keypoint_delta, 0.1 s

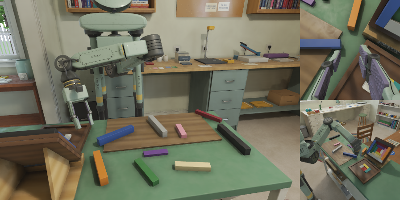R -267 348 630, 31 86 -40, -78 -1 -63, 40. Camera 450, 0 37 93, 100 1 0

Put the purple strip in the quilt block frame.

R549502483518494527539496507
